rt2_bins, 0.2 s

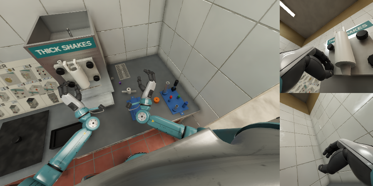R 510 -180 935, 100 0 0, 0 -77 64, 35, tips 15 22 125, 24 72 126, 7 72 125. L 568 185 935, 100 0 0, 0 -53 -85, 22, tips 15 -27 124, 24 -64 125, 6 -63 124. Base. Camera 138 -25 1344, 53 -20 -82, -35 -94 0

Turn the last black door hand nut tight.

0 128 128 128 128 128 128 161 128 128 128 128 128 128 128 128 128 128 128 128 192 128 128 238 128 128 128 128 128 128 128 128 128 128 128 128
